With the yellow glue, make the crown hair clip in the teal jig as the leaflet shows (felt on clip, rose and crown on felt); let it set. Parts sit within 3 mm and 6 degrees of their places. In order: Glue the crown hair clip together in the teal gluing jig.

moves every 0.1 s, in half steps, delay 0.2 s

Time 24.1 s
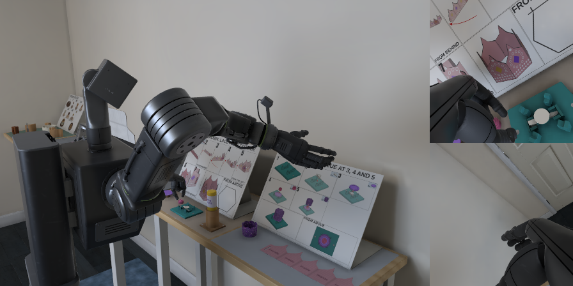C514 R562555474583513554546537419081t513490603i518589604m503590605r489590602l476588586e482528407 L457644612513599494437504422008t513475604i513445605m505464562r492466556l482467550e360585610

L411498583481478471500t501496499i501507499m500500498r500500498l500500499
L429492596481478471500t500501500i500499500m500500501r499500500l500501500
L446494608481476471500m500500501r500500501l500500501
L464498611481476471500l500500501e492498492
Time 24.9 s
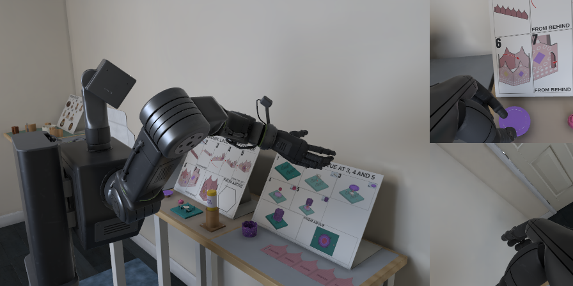C514 R562555475583513554546537419081t513490603i518589604m503590605r489590602l476588586e482528407 L435643644551584479460501408007t513474604i513446605m505463562r492466555l482467550e341589596

hold
L500502498
hold
hold
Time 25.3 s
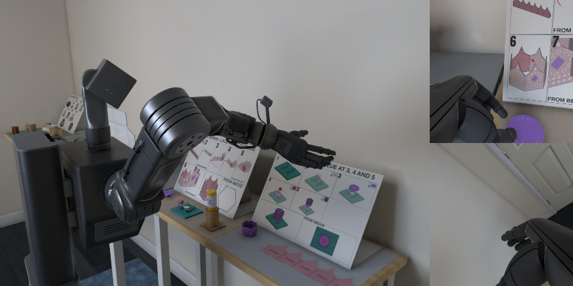C514 R562555475584513553546537419081t513490603i518589604m503590605r489590602l476588586e482528407 L436645647555581479464500407007t513475604i513446605m505463562r492466556l482467550e343588597

R500504498
R500512494506500506500
R502524488514502514500
R501542480527504525500e499518480
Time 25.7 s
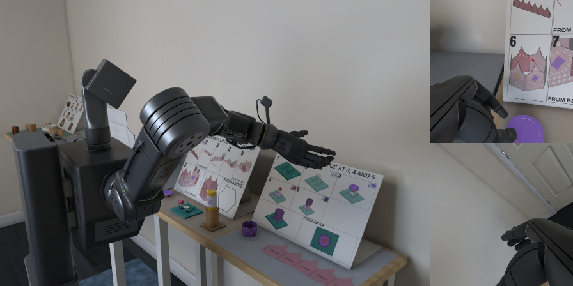C514 R562556475583513554546538420081t513490603i518589604m503590605r489590602l476588586e482528407 L436645647555581479464500407007t513475604i513446605m505463562r492466556l482467550e343589597

R501560478539506537500e501526472
R497578480552506548500e503538464
R490590488566508558500e507552458
R482598501580508567500e510564454
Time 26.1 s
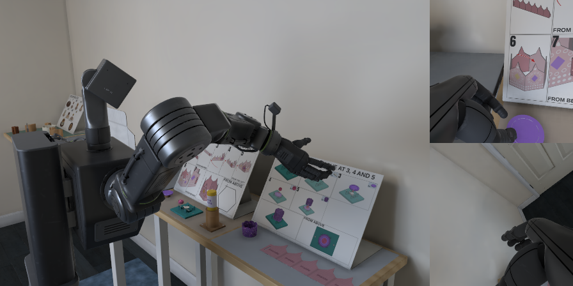C514 R562565471582518555533563430081t513490603i518589604m503590605r490590602l476588586e483533402 L436645647555581479464500407007t513475604i513446605m505463562r492466556l482467550e343588597

R473598519593510575500e514574453
R463590539605512583500e521588455
R458574559615514592500e527598461
R457550577625516600500e533610469
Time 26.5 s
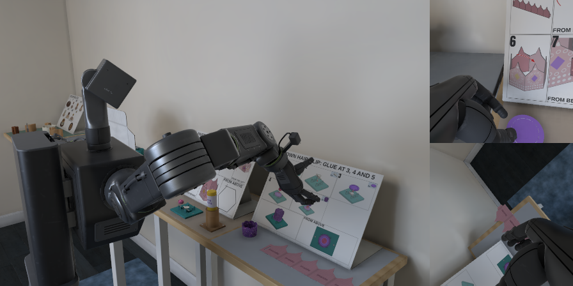C514 R557584476576520561487598485081t513490603i518589604m503590605r490590602l476588586e486547394 L436645647555581479464500407007t513475604i513446605m505463562r492466556l482467550e343589597

R461526591630518606500e539620479
R471504597632522614500e548624496
R485486597628524622500e554626510
R501480594620526632500
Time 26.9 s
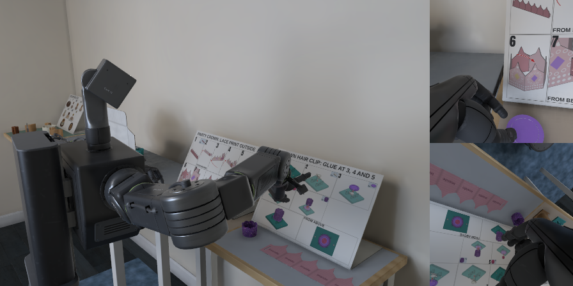C514 R551588492573516566436551558081t513490603i518589604m503590605r490590602l476588586e492567389 L436645647555581479464500407007t513475604i513446605m505463562r492466556l482467550e343589598

R513484594611524638500e561618542
R521500597597522647500e564608560
R523520603579518651500e564596574
R514542614559512652500
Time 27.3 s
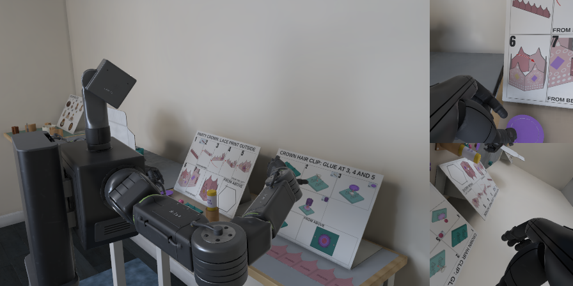C514 R553586507566528570442459571081t513490603i518589604m503590605r490590602l476588586e503588396 L436645647555581479464500407007t513475604i513446605m505463562r492466556l482467550e343588597

R492562626539504651500
R466578635521498645500e558556606
R439586636505492638500e552542608
R410588631490484626500e546528609
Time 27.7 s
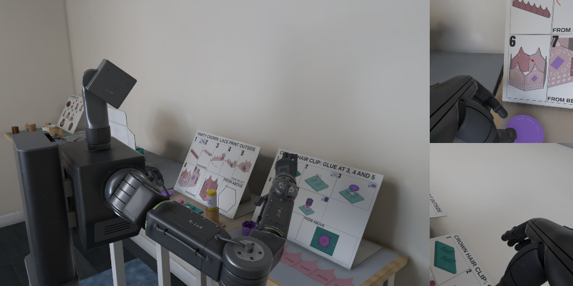C514 R553596530530553579511415552081t513490603i518589604m503590605r490590602l476588586e514602413 L436645647555581479464500407007t513475604i513446605m505463562r492466556l482467550e343588597

R388582620480480615500e540516605
R375574604471476601500e533506601
R371566584467476587500e527498593
R374556564464476571500
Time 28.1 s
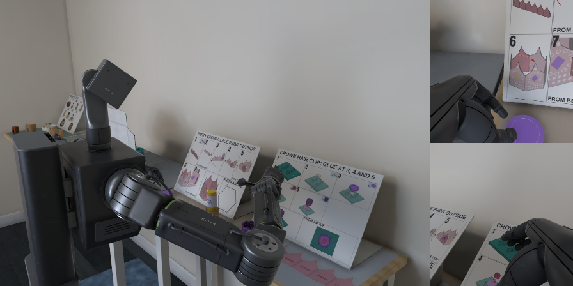C514 R534611552477563574559448562081t513490603i518589604m503590605r490590602l476588586e522607431 L436645647555581479464500407007t513475604i513446605m505463562r492466556l482467550e343589597

R385544546466478557500
R403534531469480545500e512486560
R425526519475484535500e510484546
R448516510483488523500
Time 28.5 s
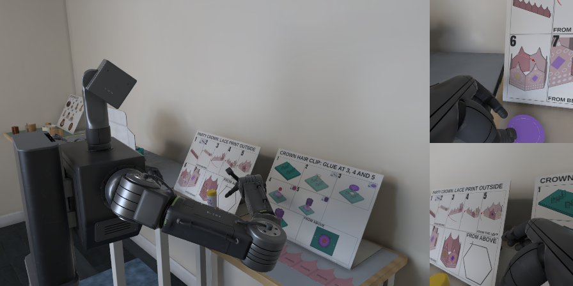C514 R512620562443560556562487577081t513490603i518589604m503590605r490590602l476588586e525606445 L436645647555581479464500407007t513475604i513446605m505463562r492466556l482467550e343589597

R470508503490492512500
hold
hold
hold
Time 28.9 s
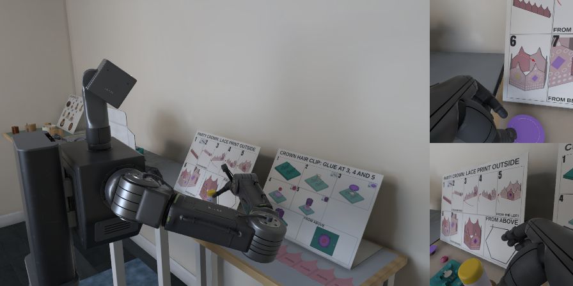C514 R505622564434557548559500581081t513490603i518589604m503590605r490590602l476588586e525605449 L436645647555581479464500407007t513475604i513446605m505463562r492466556l482467550e343588597

hold
R500502498
R500502496
R500504496
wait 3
R494506500t500502501i500498501m500498500r500498500l500499501
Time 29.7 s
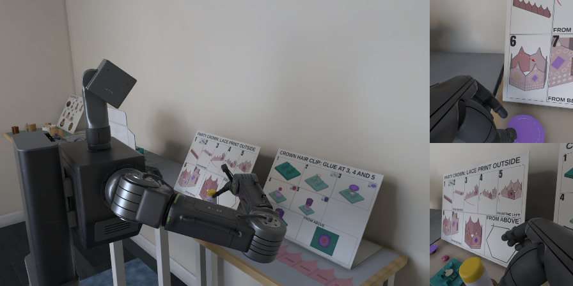C514 R505622564434557548559500581081t513490603i518589604m503590605r490590602l476588586e525605448 L436645647555581479464500407007t513475604i513446605m505463562r492466556l482467550e343588597

R490510504t500507501i500493501m500492500r500492500l500494503
R486514506t500511501i500488501m500488500r500488500l500491504
R486516506500502500500t500512500i500488500m500488500r500488500
R486516506t500509500m500493500r500494500l500496502
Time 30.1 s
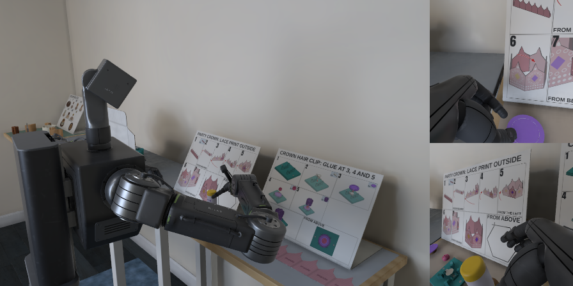C514 R503623565434557548559500581073t513496605i518581606m503583605r490583602l476583588e525606449 L436645647555581479464500407007t513475604i513446605m505463562r492466556l482467550e343588597

R484516509t500512500i500495500r500494500l500495502
R484516509t500503500i500498500m500498500r500498500l500495502
R484516509t500508500i500496500m500498500r500496500
R482518509t501521497i500488499m500493499r500498500
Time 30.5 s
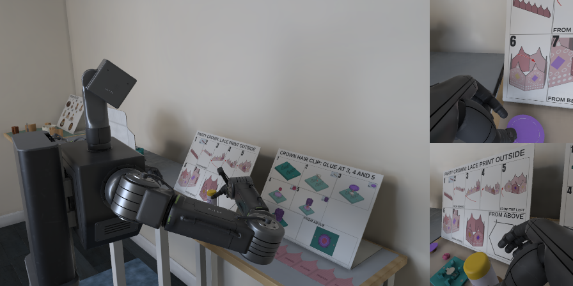C514 R501626566434557548559500581053t513508605i518573605m503575605r490574602l476576591e524608451 L436645647555581479464500407007t513475604i513446605m505463562r492466556l482467550e343588597

R480518511t500499500i500499500m500497500
R480520513t500493500
R480518511
R486514506
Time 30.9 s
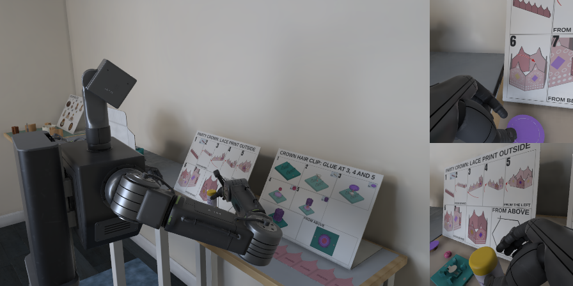C514 R497630569434557548559500581048t513511604i518570605m503571605r490572602l476574592e523611454 L436645647555581479464500407007t513475604i513446605m505463562r492466556l482467550e343588597

R492506502
hold
hold
hold
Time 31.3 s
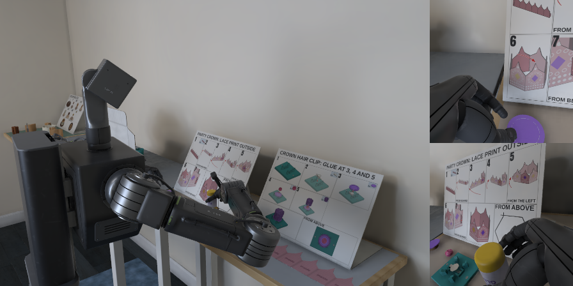C514 R496631570434557548559500581051t513507604i518571605m503572605r490572602l476574592e523613455 L436645647555581479464500407007t513475604i513446605m505463562r492466556l482467550e343588597

Rt500506500i500495500m500495500r500495500l500495500 Lt500506500i499494500
R496500496 Lt500512500i499488500
Ri500495500m500495500r500495500 Lt500517500i500484500
Rt500504500i500495500m500495500r500495500l500496500 Lt500518500i500482500
Rt500504500i500495500m500495500r500495500l500495500 Lt500515500i500486500
Ri500495500m500495500r500495500
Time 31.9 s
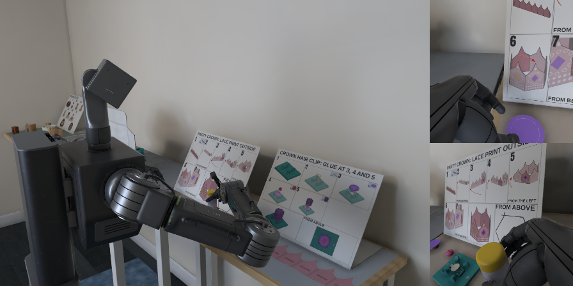C514 R496631570434557548559500581041t513513604i518566605m504566605r490567602l477569592e523613455 L436645647555581479464500407027t513488604i513433605m505463562r492466556l482467550e343588597

Rt500504500i500495500m500495500r500495500l500496500
Rt500504500i500495500m500495500r500495500l500495500
Rt500499500i500497500m500497500r500495500
R500496498t500504499m500499499r500495500l500494500
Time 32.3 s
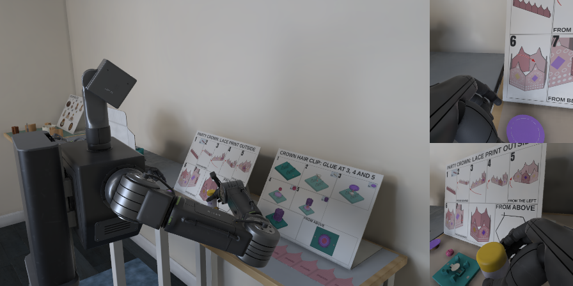C514 R496631570434557548559500581032t513516604i518561605m504561605r490561602l477564592e523613455 L436645647555581479464500407045t513500604i512422605m505463562r492466556l482467550e343588597

R500476498t500510498i500497499m500499499
R500452498t501514498i500495499
R500428498t501512498m500497499e516458507
R496416500t501512498i500493499m500495499r500498499l500499500e518448513
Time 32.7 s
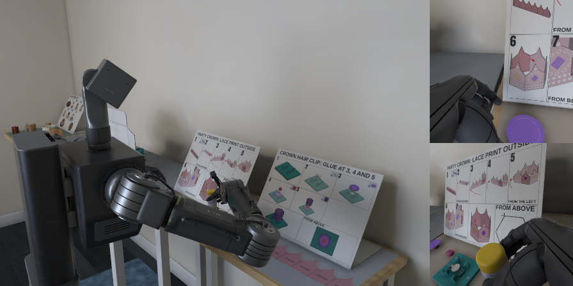C514 R496628570434557548559500581031t513517604i518560605m503560605r490556602l477557592e523611456 L436645647555581479464500407045t513500604i512422605m505463562r492466556l482467550e343588597

R484420513i500492498r500497499
R469436531
R448472558r500499500
R433506578
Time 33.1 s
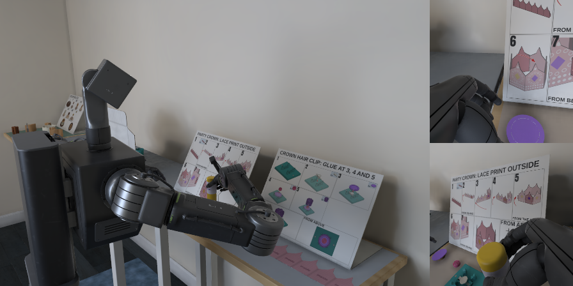C514 R494614572434557548559500581030t513518604i518560605m503560605r490555602l477556592e526604460 L436645647555581479464500407045t513500604i512422605m505463562r492466556l482467550e343589597

R421526591
R417530595
R417528595e450516608
R421528589e445512600
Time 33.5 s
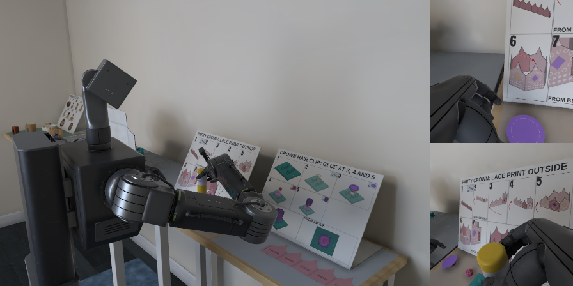C514 R483614586434557548559501581030t513517604i518559605m503560605r489555602l477556592e520608478 L436646648555581479464500407045t513500604i512422605m505463562r492466556l482467550e343589597

R440534568
R461542541
R483534519
hold
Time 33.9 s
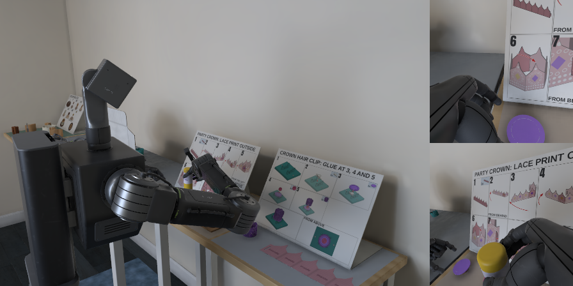C514 R470621602434557548559500581030t513517604i518559605m503560605r489555602l477556592e512611492 L436646648555581479464500407045t513500604i512422605m505463562r492466556l482467550e343588597

hold
hold
hold
hold
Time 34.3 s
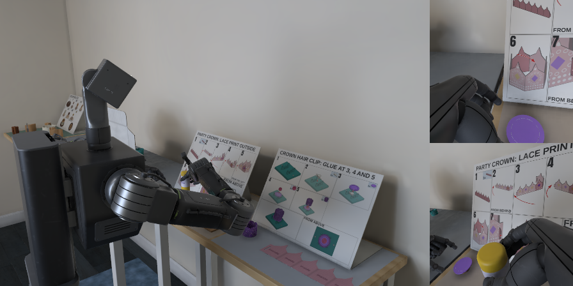C514 R469623603434557548559500581030t513517604i518559605m503560605r489555602l477556592e511612493 L436645647555581479464500407045t513500604i512422605m505463562r492466556l482467550e343588597

hold
L502500496
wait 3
R494514500498500496500
R492526502498500494500
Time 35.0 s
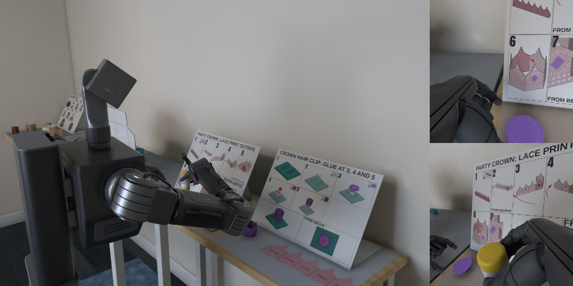C514 R469623603434557548559500581030t513517604i518559605m503560605r489555602l477556592e511612493 L436645647555581479464500407045t513500604i512422605m505463562r492466556l482467550e343588597

R492532502498500494500
R494530500
R498520498500500498500
hold
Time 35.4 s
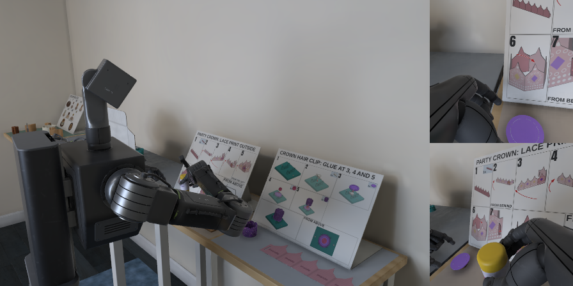C514 R468628604436560547559500581030t513517604i518559605m503560605r489555602l477556592e509614494 L436645647555581479464500407045t513500604i512422605m505463562r492466556l482467550e343588597

R504504494
R506502490
R508500488
R508500488
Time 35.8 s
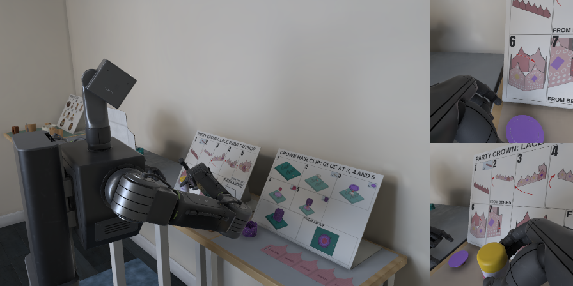C514 R468629603436560547559499581030t513517604i518559605m503560605r490555602l477556592e509615493 L436645647555581479464500407045t513500604i512422605m505463562r492466556l482467550e343588597

R506500490
R502498494
R502480496
R508460496e514468506
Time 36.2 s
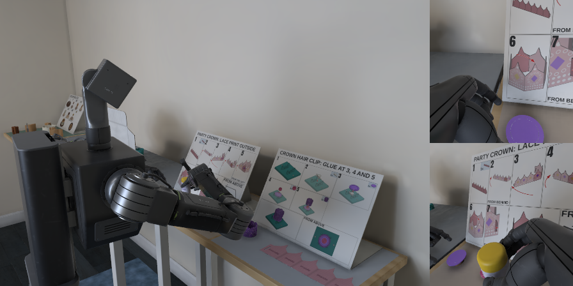C514 R470629602436560548559499581030t513517604i518559605m503560605r490555602l477556592e510615492 L436645647555581479464500407045t513500604i512422605m505463562r492466556l482467550e343588597

R532444489500504500500e526458493
R557440480500508500500e533454481
R579440473500510500500
R587444473500512500500
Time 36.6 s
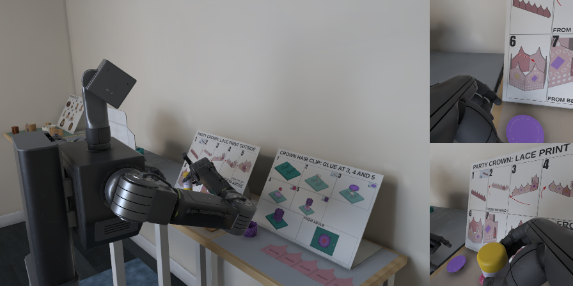C514 R474621601437560549561499579030t513517604i518559605m503560605r490555602l477556592e514609490 L436645647555581479464500407045t513500604i512422605m505463562r492466556l482467550e343589597

R575452475500510500500
R557462482
R532478489500504500500
hold
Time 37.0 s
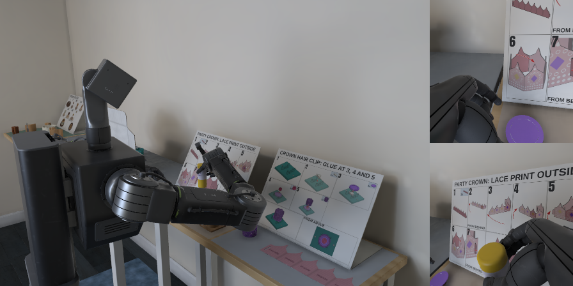C514 R488612597440560552566500576030t513517604i518559605m503560605r490555602l477556592e519604484 L436645647555581479464500407045t513500604i512422605m505463562r492466556l482467550e343588597

R502498496
hold
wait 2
L508514492
L516528489
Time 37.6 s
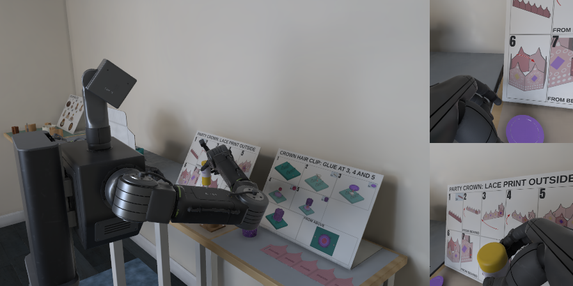C514 R490610596441560553566500575030t513517604i518559605m503560605r489555602l477556592e520603484 L436645647555581479464500407045t513500604i512422605m505463562r492466556l482467550e343588597

L522536487
L522538487
L522534487
L518528489
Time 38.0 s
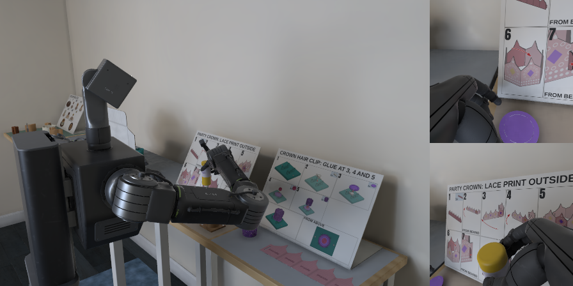C514 R490610596441560553566500575030t513517604i518559605m503560605r490555602l477556592e520603484 L439651646555581479464500407045t513500604i512422605m505463562r492466556l482467550e346589600

L512516492
L506508496
hold
hold
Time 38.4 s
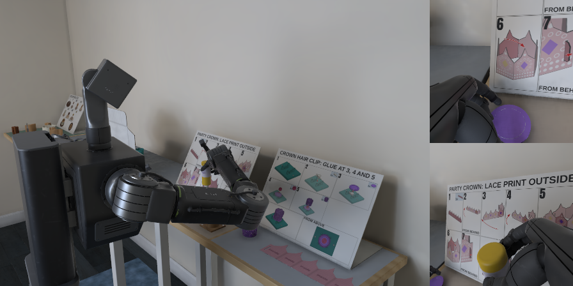C514 R490610596440560553566500575030t513517604i518559605m503560605r490555602l477556592e520603484 L442654645555581479464500407045t513500604i512422605m505463562r492466556l482467550e348590602

hold
Lt500495500i500504500
Le502490504
L500504498t500495500i500504500
Lt500495500i500504500
Li500504500
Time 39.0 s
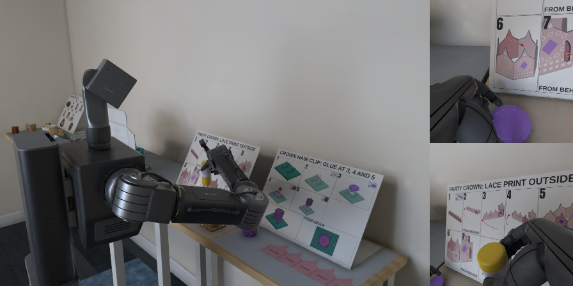C514 R490610596440560553566500575030t513517604i518559605m503560605r490555602l477556592e520603484 L442654645555581479464500407039t513496604i513425605m505463562r492466556l482467550e348589602

Lt500496500i500504500
Lt500499500i500502500
Lt500497500i500503500m500500498r500500498l500500498
Li500504500
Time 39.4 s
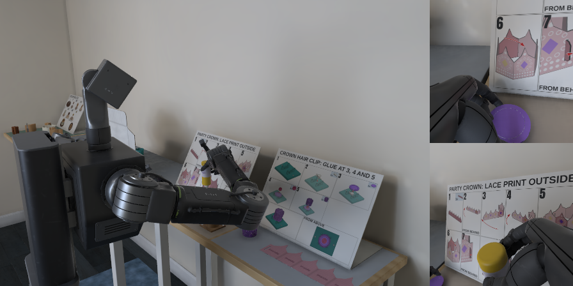C514 R490610596440560553566500575030t513517604i518559605m503560605r490555602l477556592e520603484 L442655645555581479464500407035t513494604i512428605m505463562r492466555l482467550e348589603

Lt500496500m500500497r500500498
Lr500500498l500499498
Lm500500498r500499498
Li501504500
hold
Ri499493499r500499500
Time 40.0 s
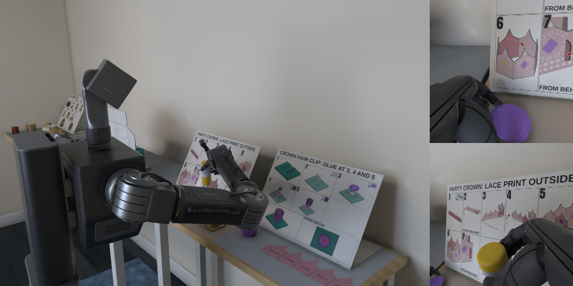C514 R490610596440560553566500575030t513517604i518559605m503560605r490555602l477556592e520603484 L442655645555581479464500407035t512493604i512428605m505463559r492466552l482466547e348589602

hold
L502490494
L502470494502502500500
L513458476502506500500
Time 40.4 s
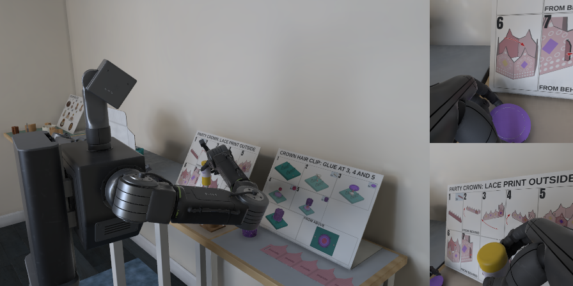C514 R490610596440560553566500575030t513517604i517560606m503560605r489555602l477556592e520603484 L442655645555581479464500407034t512493604i513429605m505463558r492465552l482466547e348589602

L532460447500510498500
L551474418500512498500
L563490400500514500500e521496517
L568498392500514500500e535488529
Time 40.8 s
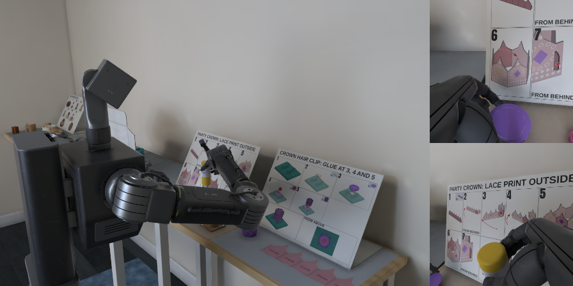C514 R490610596440560553566500575030t513517604i517560606m503560605r489555602l477556592e520603484 L446647637554581476460500408034t512493604i513429605m505463558r492465552l482466547e347588601

L570500388500514500500e545484537
L570498388500514498500
L570496390500516498500t501496500
L559506406498514500500
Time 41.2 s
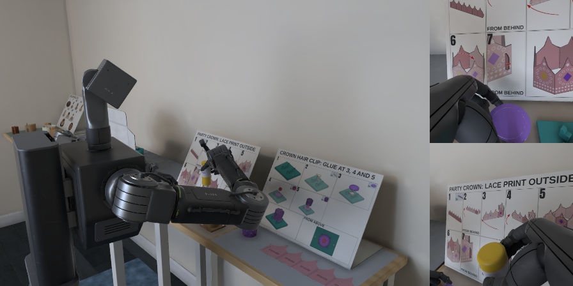C514 R490610596440560553566500575030t513517604i517560606m503560605r489555602l477556592e520603484 L457647621552581473453500412034t512493604i513429605m505463558r492465552l482466547e354586607

L542524433498512500500
L523532461
L509524482
L502510492500502500500
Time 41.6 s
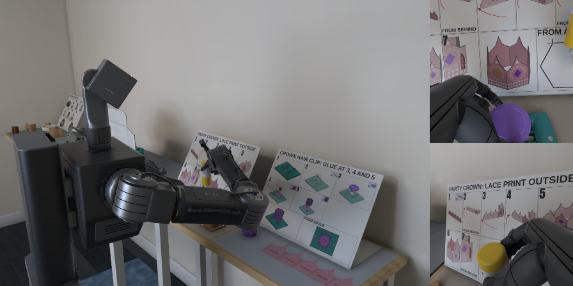C514 R490610596440560553566500575030t513517604i517560606m503560605r489555602l477556592e520603484 L467649605550581468446500416034t513493604i513429605m505463558r492465552l482466547e365585613

hold
hold
hold
L498512498498500500500
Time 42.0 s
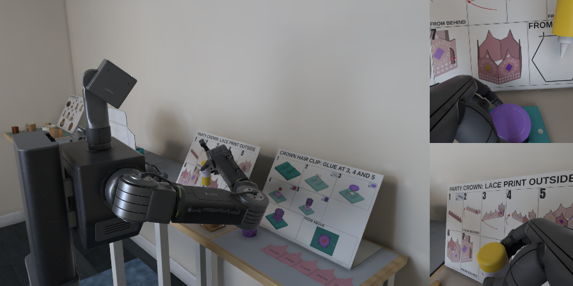C514 R490610596440560553566500575030t513517604i517560606m503560605r489555602l477556592e520603484 L467650604550581468445500416034t513493604i513429605m505463558r492465552l482466547e366585613

L498520500496500500500
L498524500496500500500
L498520498
L498514498
